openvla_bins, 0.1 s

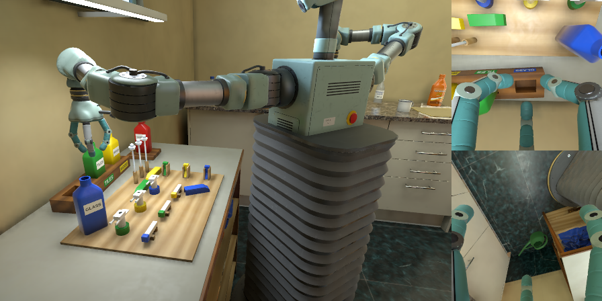R 488 -294 1289, -2 93 36, -86 17 -48, 142, tips 0 -82 147, 71 41 147, -71 41 147. L -401 -5 797, -2 93 37, 37 35 -86, 42, tips 0 29 147, 25 -14 147, -25 -15 147. Base. Camera 494, 2 -93 -36

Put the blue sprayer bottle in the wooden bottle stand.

128 128 128 128 128 128 255 128 128 128 128 128 128 128 128 128 133 136 110 128 134 130 75 128 128 128 128 128 128 128 128 128 128 128 128
